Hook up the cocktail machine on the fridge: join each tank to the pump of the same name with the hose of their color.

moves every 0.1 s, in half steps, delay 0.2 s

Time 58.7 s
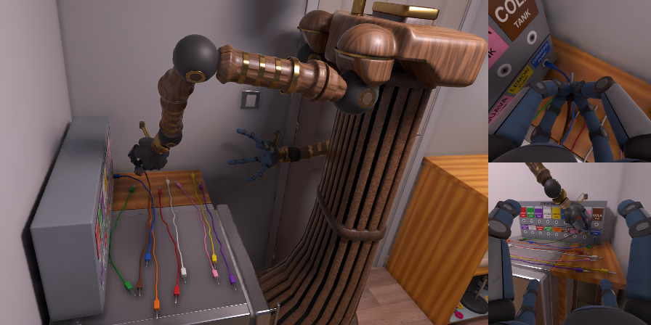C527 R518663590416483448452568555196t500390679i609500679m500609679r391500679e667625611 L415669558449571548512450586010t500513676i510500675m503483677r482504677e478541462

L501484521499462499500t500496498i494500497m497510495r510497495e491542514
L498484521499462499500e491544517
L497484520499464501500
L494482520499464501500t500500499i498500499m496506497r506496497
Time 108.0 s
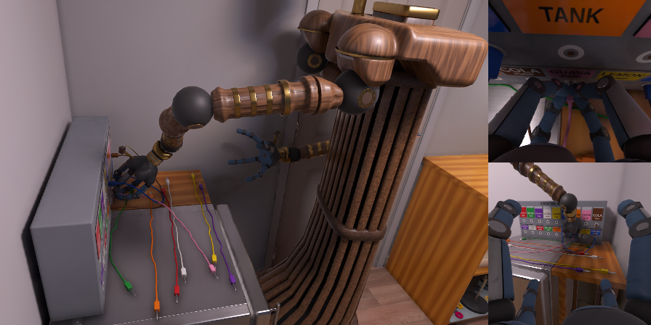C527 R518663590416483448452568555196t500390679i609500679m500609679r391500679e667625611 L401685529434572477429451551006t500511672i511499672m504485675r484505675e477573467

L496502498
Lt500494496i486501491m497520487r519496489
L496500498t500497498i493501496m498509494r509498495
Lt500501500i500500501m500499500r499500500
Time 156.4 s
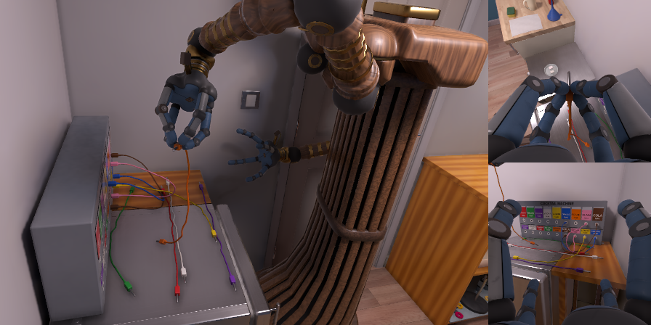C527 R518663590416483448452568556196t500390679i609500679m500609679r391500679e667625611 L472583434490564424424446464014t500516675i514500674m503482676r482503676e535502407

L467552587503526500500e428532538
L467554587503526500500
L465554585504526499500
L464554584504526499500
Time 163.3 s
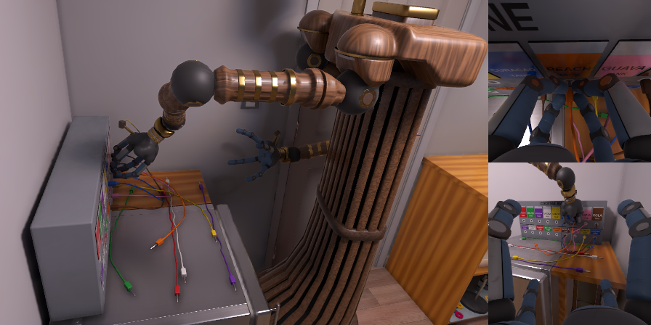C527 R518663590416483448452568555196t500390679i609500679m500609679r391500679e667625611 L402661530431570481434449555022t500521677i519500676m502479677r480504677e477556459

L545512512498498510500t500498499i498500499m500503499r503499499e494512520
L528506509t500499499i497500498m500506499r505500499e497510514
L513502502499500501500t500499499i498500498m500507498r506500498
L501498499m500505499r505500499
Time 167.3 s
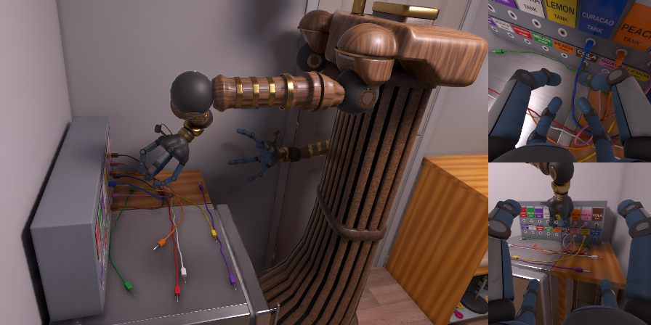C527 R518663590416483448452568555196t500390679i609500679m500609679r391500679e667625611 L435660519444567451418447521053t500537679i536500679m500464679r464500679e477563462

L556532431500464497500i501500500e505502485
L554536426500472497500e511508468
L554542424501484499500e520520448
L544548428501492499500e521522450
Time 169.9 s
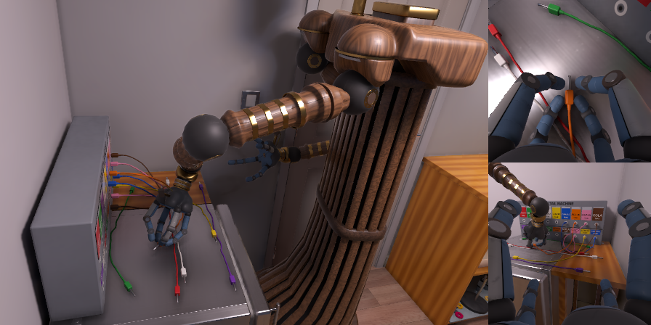C527 R518663590416483448452568555196t500390679i609500679m500609679r391500679e667625611 L451695481473577442413455480033t500526678i524500678m501474677r475500677e488581438

L503502503t500495500i494500499m498499500r499499500
Lt500499500i497500499m498502499r503499499
Lt500497498i492500497m497507496r508498496
L503492503t500494497i489500495m498512495r513498495
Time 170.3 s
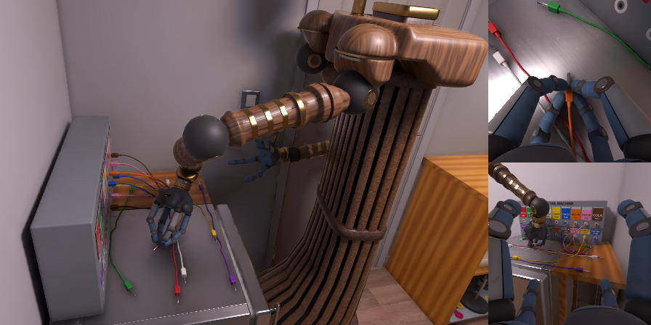C527 R518663590416483448452568555196t500390679i609500679m500609679r391500679e667625611 L451696481473577443413455480017t500516679i518500679m503480679r481502679e488582439

L504484504t500494497i490500495m497512495r513498494
L506472506
L504464507
L505456509e494470500
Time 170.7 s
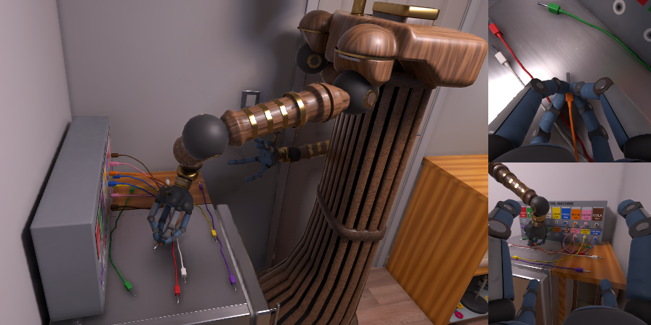C527 R518663590416483448452568555196t500390679i609500679m500609679r391500679e667625611 L452694482473577443413455480011t500512676i513500677m503482678r484504678e488581439

L507456510
L505464509
L504478504
L501488501
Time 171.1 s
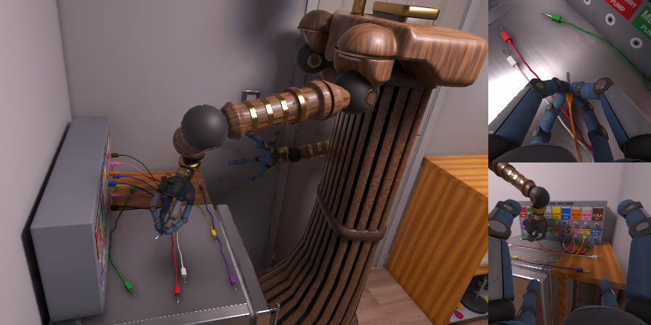C527 R518663590416483448452568555196t500390679i609500679m500609679r391500679e667625611 L452685484473577443413455481011t500512676i513500677m503482678r484504678e487575438

hold
L501498501
hold
hold
hold
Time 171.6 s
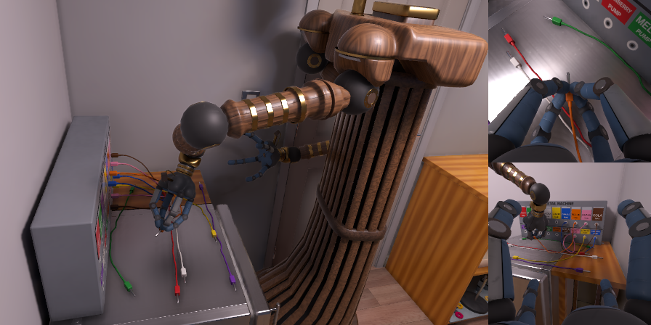C527 R518663590416483448452568555196t500390679i609500679m500609679r391500679e667625611 L453683484473577443413455480011t500512676i513500677m503482678r484504678e487574438

hold
L501500501
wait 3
L501492504500506500500
L497486508500512500500
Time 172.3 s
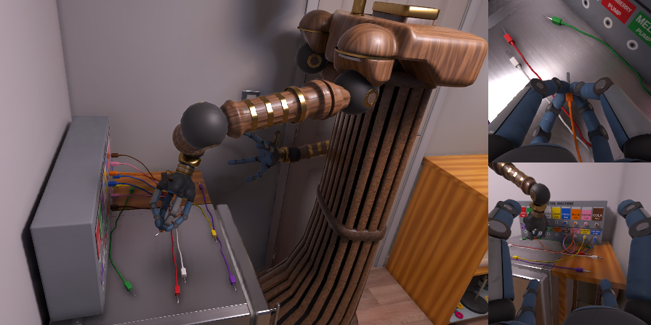C527 R518663590416483448452568555196t500390679i609500679m500609679r391500679e667625611 L452683484473577443413455480011t500512676i513500677m503482678r484504678e487574438

L485486517499520501500
L475488526499528501500
L471492533499534501500
L468496533500536503500
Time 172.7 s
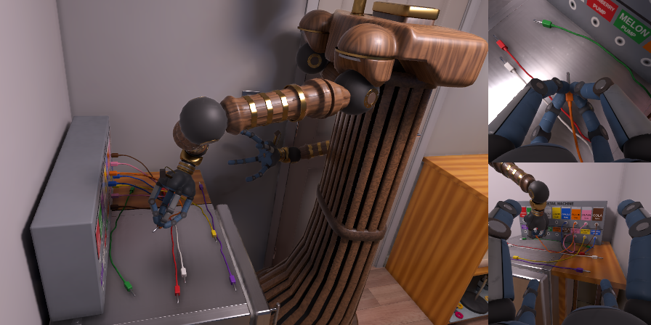C527 R518663590416483448452568555196t500390679i609500679m500609679r391500679e667625611 L450681487466577446411455491011t500512676i513500677m503482678r484504678e486571439

L464500532500538503500
L462500530500538503500
L460502524498538504500
L456502517500538503500
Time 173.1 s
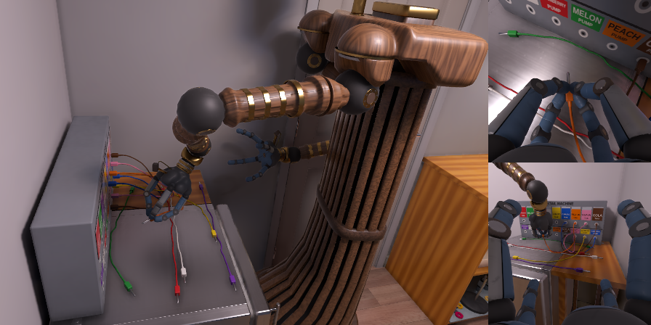C527 R518663590416483448452568555196t500390679i609500679m500609679r391500679e667625611 L441680495451576457413454517011t500512676i513500677m503482678r484504678e484567442

L455504507500538503500
L453506500501536504500e519504462
L458508493501534504500e525510451
L464506488501532501500e528512451
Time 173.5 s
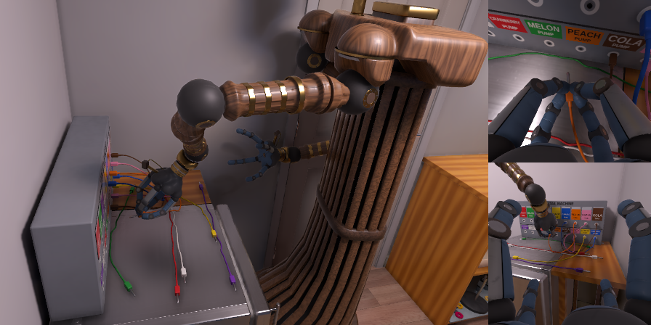C527 R518663590416483448452568555196t500390679i609500679m500609679r391500679e667625611 L432681499441574470421453539011t500512676i513500677m503482678r484504678e484562441

L473502489501524501500e527512455
L483502491501514501500e521512467
L493502496501508501500e512512483
Le506506492
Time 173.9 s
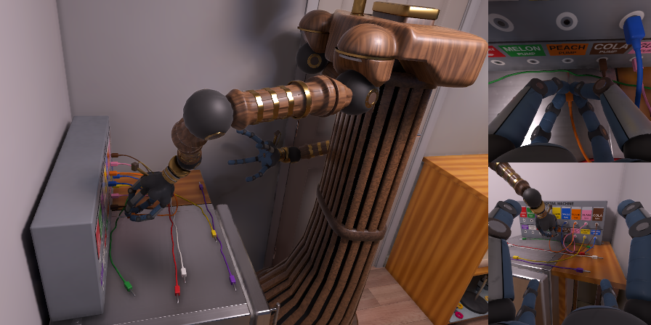C527 R518663590416483448452568555196t500390679i609500679m500609679r391500679e667625611 L423683498434574484432452555011t500512676i513500677m503482678r484504678e489564432

hold
hold
L487496495502496493500
L473492492503494483500
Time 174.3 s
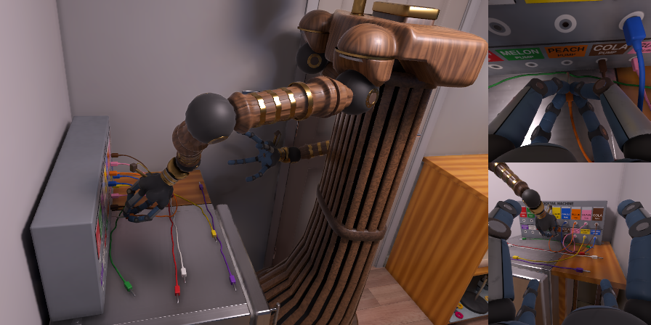C527 R518663590416483448452568555196t500390679i609500679m500609679r391500679e667625611 L422683497433573487435451558011t500512676i513500677m503482678r484504678e491566429

L472492494503496486500
L479496495502500493500
L486504497500500500500
L492508497498500504500
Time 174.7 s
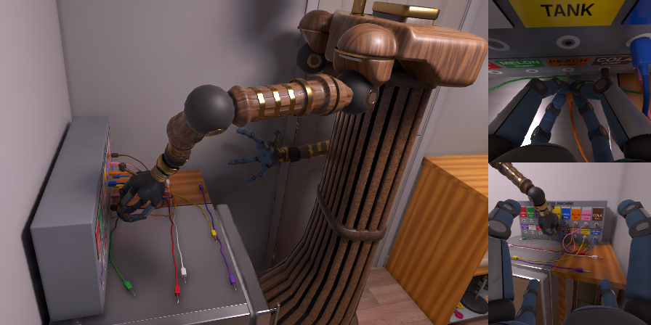C527 R518663590416483448452568555196t500390679i609500679m500609679r391500679e667625611 L417683496440579486429456555011t500512676i513500677m503482678r484504678e490562431

L494508497498500510500
L492504497495500515500
L493502498495500515500
L494500500497500511500
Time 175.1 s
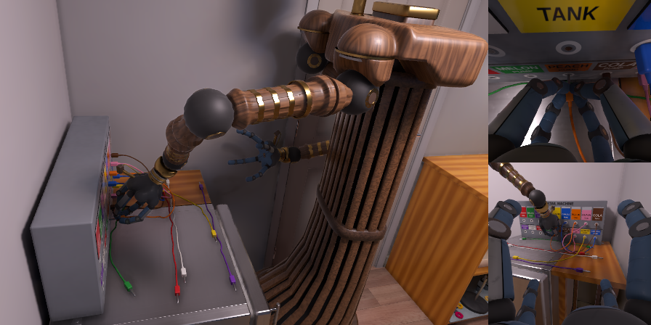C527 R518663590416483448452568555196t500390679i609500679m500609679r391500679e667625611 L415684495438577486430454555011t500512676i513500677m503482678r484504678e490564431

hold
hold
hold
hold
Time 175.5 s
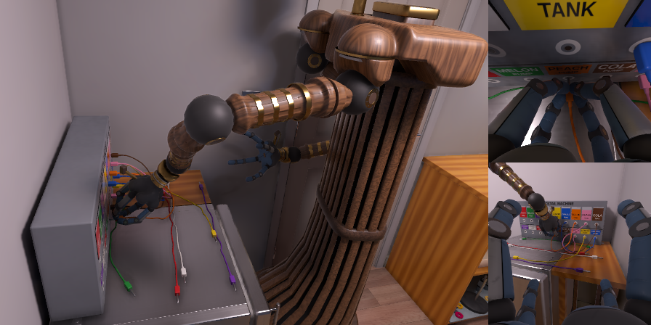C527 R518663590416483448452568555196t500390679i609500679m500609679r391500679e667625611 L413685495432572484434450556010t500512676i512500677m503482678r484504678e490567432

hold
L496500498
L494502497t500494496i486500491m497517490r517496490
L492500497t500492495i484500490m498519489r519496489e503510497
L490498496t500487492i476500484m498527483r527496483e507514490
L489500497t500487491i475500482m498528481r528495481e509520489
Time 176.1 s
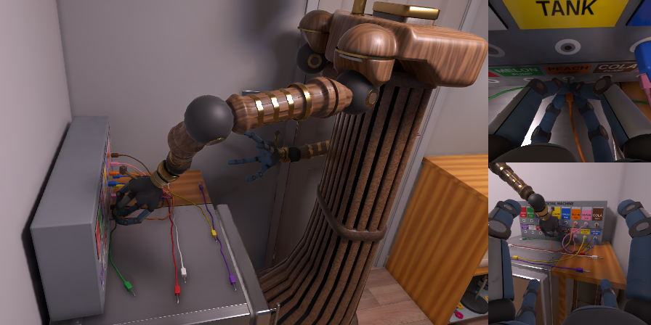C527 R518663590416483448452568555196t500390679i609500679m500609679r391500679e667625611 L413685495432572484434450556010t500511676i512500677m502482678r484504678e490568432

L492500497i475500482m497527482e510520488
L494498497e506514494
Lr527495482
hold
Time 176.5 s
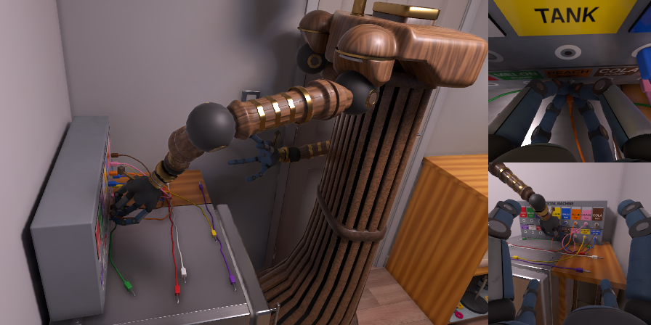C527 R518663590416483448452568555196t500390679i609500679m500609679r391500679e667625611 L412685494432572484434450556006t500509674i512499677m503484677r485505677e491571430

hold
L499498499t500494496i487500492m499514492r514497492
Lt500500501i499500500m500501500r501500500
Lt500501500i501500500m500499500r499500500
L497496500t500501500i502500500m500499500r499500500
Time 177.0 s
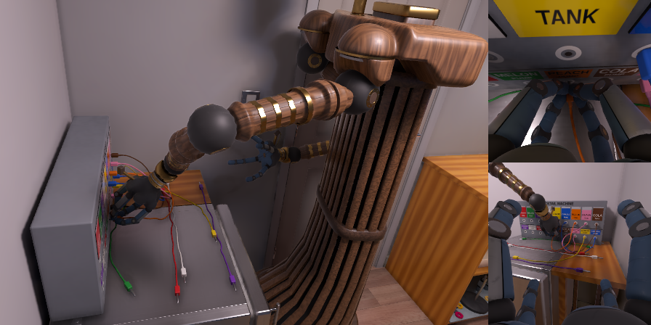C527 R518663590416483448452568555196t500390679i609500679m500609679r391500679e667625611 L412685494432572484434450556006t500509674i512499677m503484677r485505677e492572429

L497496500t500502499i503500500m500499499r499500499
L504498502t500499499i499500500m500502499r502500499
L522504506497498506500t500505500i505500500m500497499r496500499
L541512511496494510500t500505504i501501502m497498501r497495501
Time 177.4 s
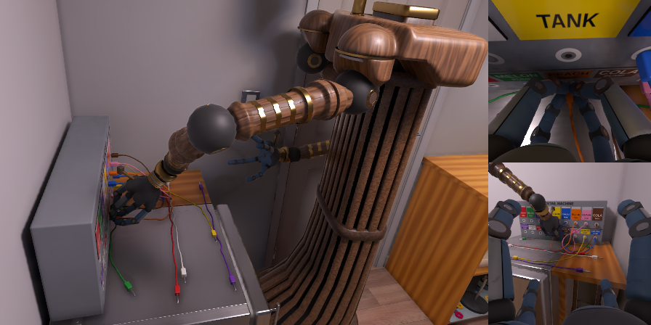C527 R518663590416483448452568555196t500390679i609500679m500609679r391500679e667625611 L411685494432572484434450556012t500512675i514499677m503480678r482505678e492572429

L549514517495494513500t500506503i501501501m497500500r500494500
L549510517495494513500t500501502i498500500m498503500
L532506511498496507500t500499499r503499499
L513502505t500499500r502500500
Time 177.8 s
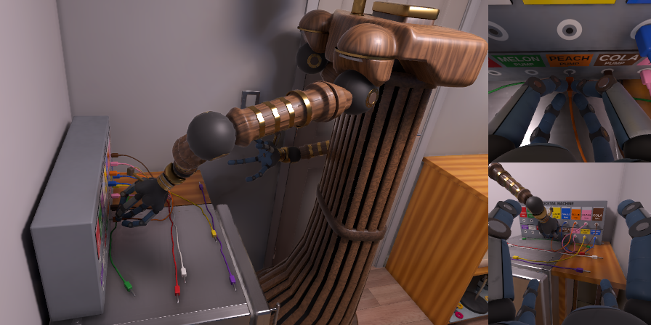C527 R518663590416483448452568555196t500390679i609500679m500609679r391500679e667625611 L418687496428567480436447556020t500518678i518500679m501479678r480501678e492577430

hold
Lt500499501i499500501m500501501r500500502
Lt500497501m500502501r502500501
Lm500503501r503500501
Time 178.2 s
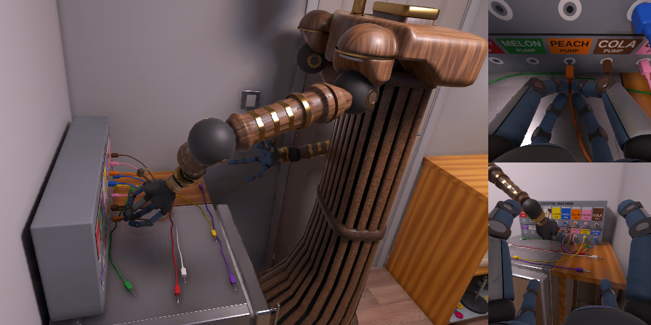C527 R518663590416483448452568555196t500390679i609500679m500609679r391500679e667625611 L422688497427564479436446555016t500517678i515500678m500482678r482500678e492580431

Lt500499499i498500499m500502499r502500499
Lt500498499i496500499m500503499r503500499
Lt500499500i500501500m500502500r502500500
L497498500t500500501i501500501
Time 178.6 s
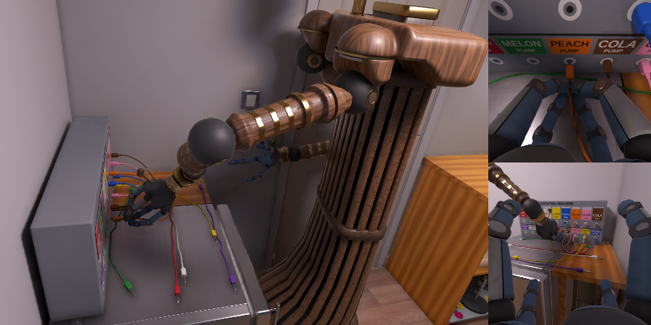C527 R518663590416483448452568555196t500390679i609500679m500609679r391500679e667625611 L422688497427564479436446555010t500514678i513500678m500485678r485500678e492580431

L489498497
L483498494
L480498494
L476498492i501501500
L472498491t500505502
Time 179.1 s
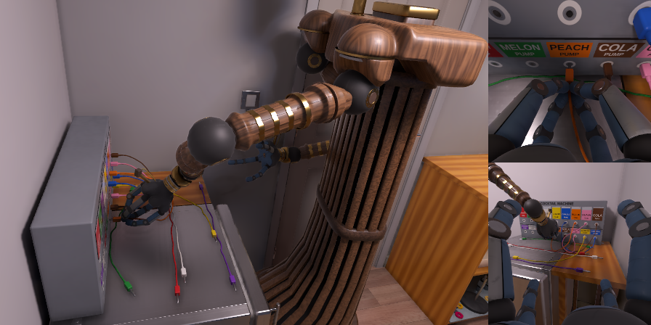C527 R518663590416483448452568555196t500390679i609500679m500609679r391500679e667625611 L420688497427565479436446555007t500512678i513499679m500486679r486500679e492580431

L466498488t500507503i503505501m500501500
L464498485t500509505i504506502r500501500
L471500489t500510505i504507502
Lt500511506i505507503m500502499
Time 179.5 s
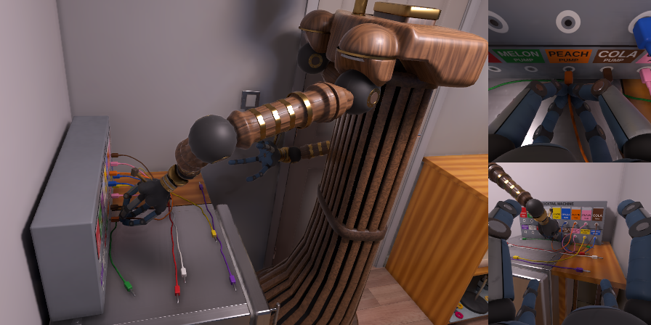C527 R518663590416483448452568555196t500390679i609500679m500609679r391500679e667625611 L417687496427565479436446555005t500509675i512496677m500484679r486499679e492579432

L476500489t500512507i505508504
Lt500513508i506509504
Lt500514508i506510505
Lt500517509i508511505m501503498r500501500
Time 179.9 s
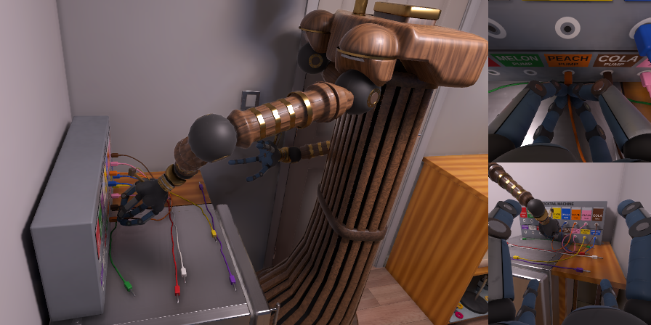C527 R518663590416483448452568555196t500390679i609500679m500609679r391500679e667625611 L416687496427565479436446555004t500508675i512495677m500484680r485499679e492579432

L489502491t500525509i515512505m501497498r494501500
L510504499t500530508i523512504m501490498r488501500
L520502503t500534507i526512503m501488499
L520498506t500520502i523507502m500491501
L524492508499498501500t500495497i506498500
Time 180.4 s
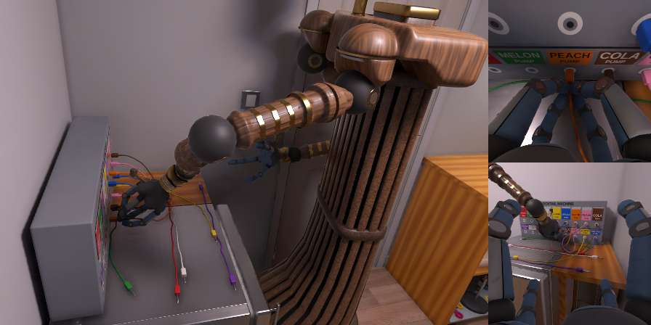C527 R518663590416483448452568555196t500390679i609500679m500609679r391500679e667625611 L417687496427565478436446555010t500513677i514500678m500484678r483500679e492579431

L525486509498492504500t500487496i494493499m500499501
L531478512497484506500t500488497i490493499
L539474515497474508500i493496499
L546470517497468508500
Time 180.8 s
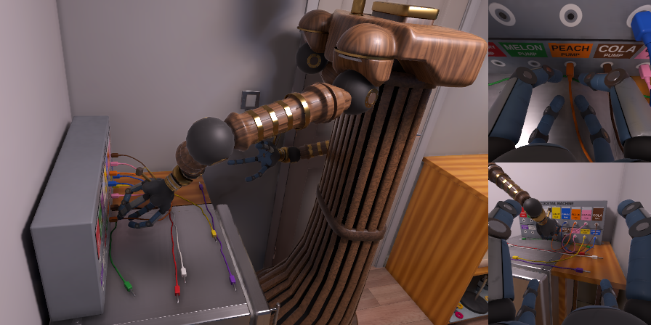C527 R518663590416483448452568555196t500390679i609500679m500609679r391500679e666625611 L421686497426564476436445553040t500532680i534504680m500473679r474500679e492580432

L553468518494466508500
L556468518493464507500
L559472519493462507500
L558474517494464506500
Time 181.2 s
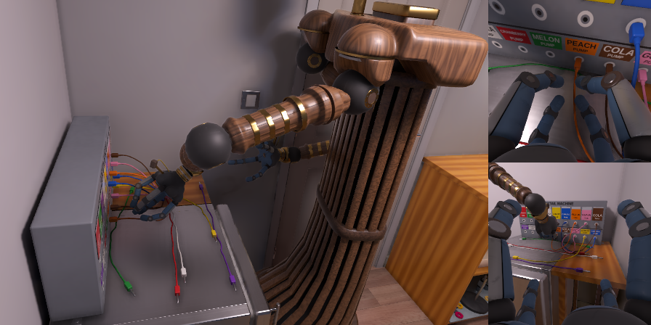C527 R518663590416483448452568555196t500390679i609500679m500609679r391500679e667625611 L431680499430559459429442540034t500527679i527501679m500473679r473500679e490587438

L553478516496468504500e477508560
L552482514496468504500e447440589
L553480516496466501500e439412610
L558478517497462500500e454422602
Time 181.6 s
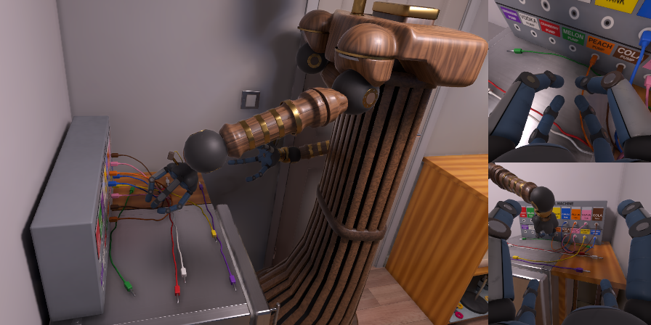C527 R518663590416483448452568555196t500390679i609500679m500609679r391500679e667625611 L444674502441555441423441522034t500527679i527500679m500473679r473500679e487593449

L562480516499460499500e470442584
L562482513500462497500t500504500i504500500m500496500r496500500e481460567
L563486512503462497500t500510500i509500500m500490500r490500500e489474546
L565490510506462497500t500513500i513500500m500487500r487500500e494482531
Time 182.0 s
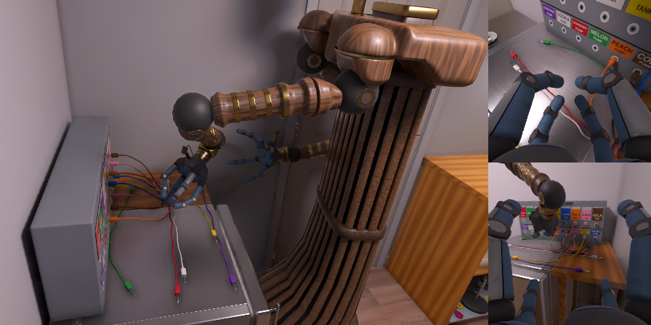C527 R518663590416483448452568555196t500390679i609500679m500609679r391500679e667625611 L455671505455553428421439505034t500527679i527500679m500473679r473500679e476577470

L563494509507462496500e495482524
L562498507507462496500r494500500e494470522
L562504507509462497500e495470521
L561510506511462497500e497468514
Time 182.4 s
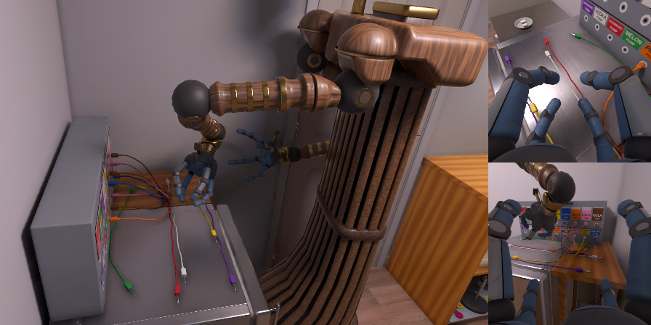C527 R518663590416483448452568555196t500390679i609500679m500609679r391500679e667625611 L471668507479556420422441479058t500539679i539500679m500462679r462500679e475571478

L561520500513460499500e497466506
L554530496514462500500e500490486
L543536490514466500500e505518459
L530536485511470500500e507524452
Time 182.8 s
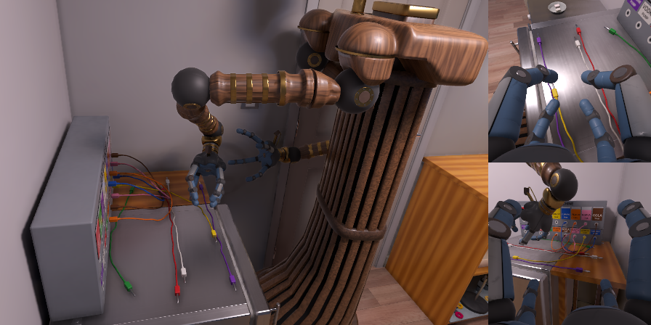C527 R518663590416483448452568555196t500390679i609500679m500609679r391500679e667625611 L485671508502562422431444454061t500540679i541500679m500460679r459500679e474564481

L517530486508478500500
L507518490506486500500
L504508496
hold
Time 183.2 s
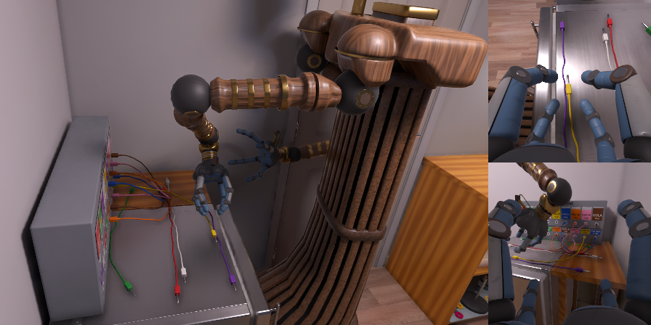C527 R518663590416483448452568555196t500390679i609500679m500609679r391500679e667625611 L492679506518568429444448436061t500540679i541500679m500460679r459500679e475568473

hold
L505506487501498501500t500499500i499500500m500501500r501500500
L508516473501496501500t500494500i493500500m500506500r505500500
L509528466501496499500t500490500i490500500m500510500
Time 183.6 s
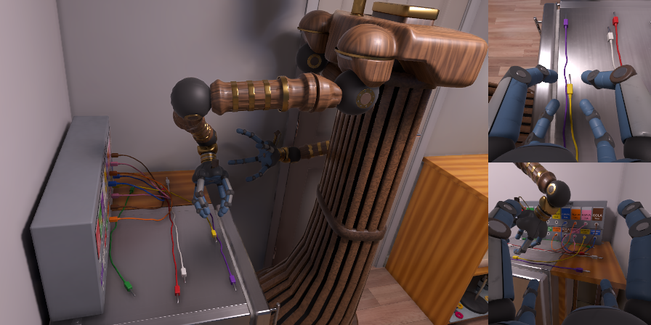C527 R518663590416483448452568555196t500390679i609500679m500609679r391500679e667625611 L493680506520569430445449434061t500540679i541500679m500460679r459500679e475569472

L509538469501496499500t500495500i495500500m500505500r505500500
L506542480t500496500i495500500m500505500r506500500
L504540493t500498500m500503500r505500500e503524506
L503530500t500497499i495500498m500504498r504500498e501518510
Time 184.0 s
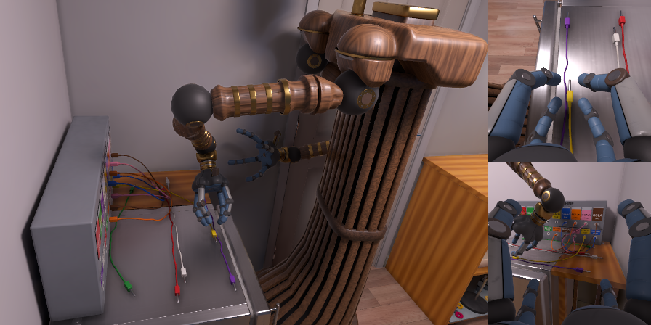C527 R518663590416483448452568555196t500390679i609500679m500609679r391500679e667625611 L494686499522570432447450432046t500532679i533500679m500467679r464500679e477573466

L501520501t500498500i497500500m500502500r503500500e501514507
L501514501t500493500i493500500m500507500r507500500e500508506
L500510503501498501500t500489501i489500501m500510501r510500501
L501508504t500488500i488500500m500512500r512500500
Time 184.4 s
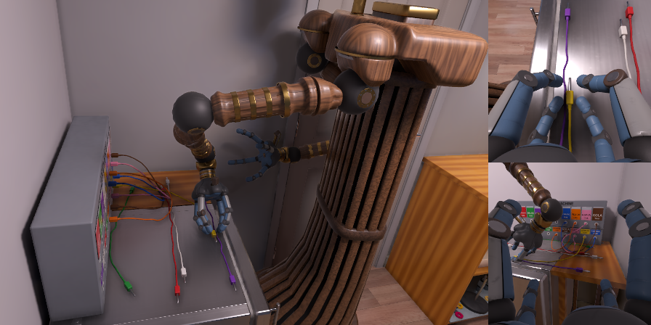C527 R518663590416483448452568555196t500390679i609500679m500609679r391500679e667625611 L494694499522569432448449431040t500530678i529500678m500470678r469500678e477577467

L501506504t500499499i497500498m500502499r502499499
Lt500495497i492500496m499508496r508499496
Lt500492496i489500494m498512494r512498494
Li488500496m498513495r512498495
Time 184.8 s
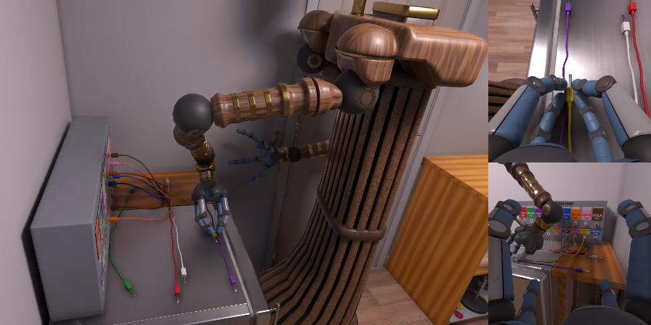C527 R518663590416483448452568555196t500390679i609500679m500609679r391500679e667625611 L494696500523570432448450431020t500519679i519500679m502479679r479502679e477579468

Li493500497
L501492501i496500498r509496496
L500484503
L500474506i496500498
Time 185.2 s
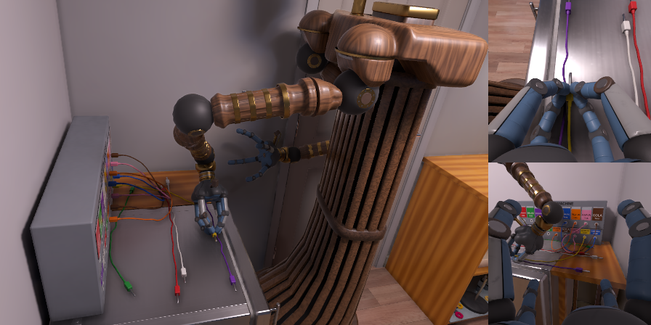C527 R518663590416483448452568555196t500390679i609500679m500609679r391500679e667625611 L494696500523570432448450431009t500513676i511500675m504483678r483504677e477579468

L498464507t500503502i503500502m496502499r502496500
L498456507
L500456508i502500501r503496499
L500466508t500498499i497500498m496507497r508496496e496474507
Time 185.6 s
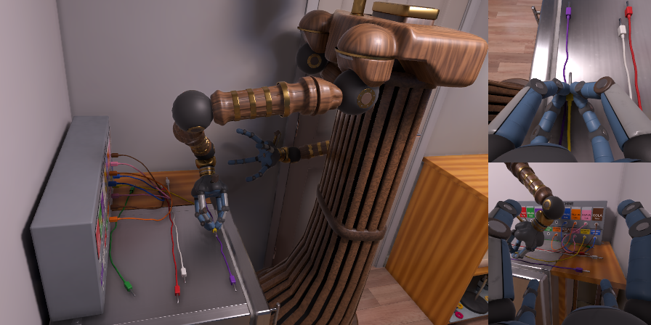C527 R518663590416483448452568555196t500390679i609500679m500609679r391500679e667625611 L494690501522570432448450431010t500513676i511500676m504483678r483504678e477576468

L501478504t500495497i494500496m497510495r511496494e497484508
L501488501
Lt500498499
Lt500503502i503501502m496502499r502496499
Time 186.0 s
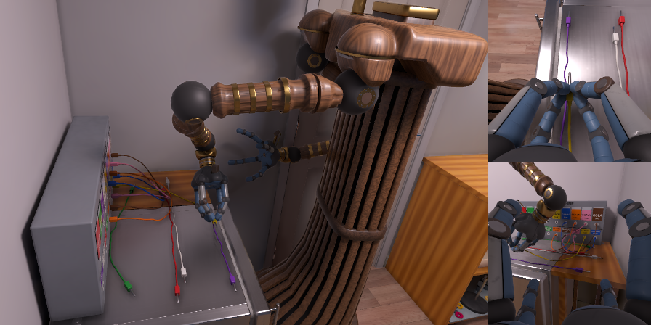C527 R518663590416483448452568555196t500390679i609500679m500609679r391500679e667625611 L493683503522570432448450431010t500513676i511500675m504483678r483504678e476570468

hold
hold
Lt500498498i497500498m496508496r508497496
Lt500496497i494500496m497510494r511497494
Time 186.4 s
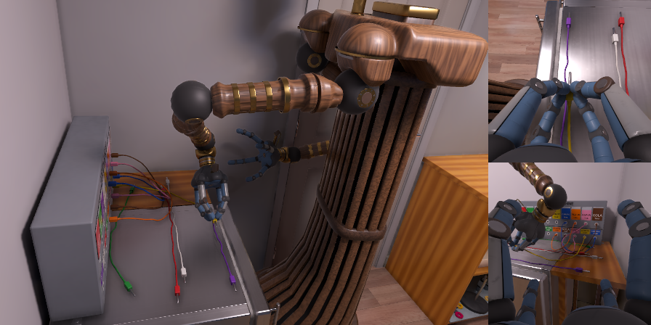C527 R518663590416483448452568555196t500390679i609500679m500609679r391500679e667625611 L493682502523570432448450431013t500515677i512500676m504482678r482503678e476570468

L497494500500504500500i494500497
L492488500500510500500t500498499m496509495
L483482500500518500500t500503502i502500502m496502500r502496499
L470478501500524500500
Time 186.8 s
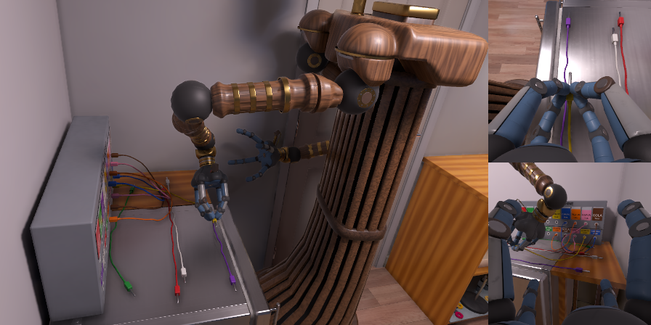C527 R518663590416483448452568555196t500390679i609500679m500609679r391500679e667625611 L493682502522570432447450431009t500513675i511500675m504484677r483504678e476570468

L459476500501530501500i502500501
L452476499501534501500t500497499i497500498m496508496r508496497
L449476496500536500500t500495498i494500496m497511494r510497495e495456515
L448476497500538500500t500496498
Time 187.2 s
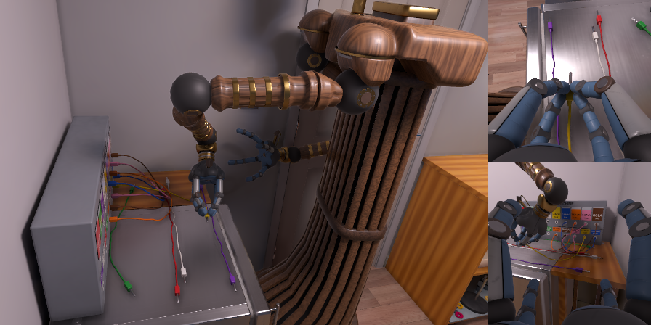C527 R518663590416483448452568555196t500390679i609500679m500609679r391500679e667625611 L486678502509570430436450442014t500515677i513500677m503482679r482503678e475565470

L448476497501538501500m496509495
L448478497501536501500t500500499i498501499m496507496r507496496
L448478497501536501500t500499499i496501498m496509495r509496495
L448478497500536500500t500498499
